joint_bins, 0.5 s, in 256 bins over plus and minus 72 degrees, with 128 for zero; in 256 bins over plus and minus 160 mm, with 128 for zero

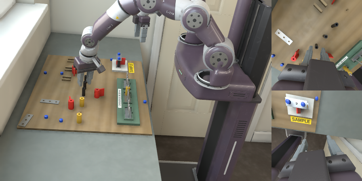R joints 38 16 13 128 1 24 -59, 288 -367 145, 0 1 -100, 34 -94 -1, 68. L joints -15 42 24 73 16 34 -58, 540 25 83, 10 -19 -98, -86 -50 1, 29. Torso joints 705. Base. Camera 448 1184 759, -9 -85 -52, -99 5 11

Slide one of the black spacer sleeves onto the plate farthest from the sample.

128 128 128 128 128 128 128 184 127 138 130 122 130 122 126 80 128 128 128 128
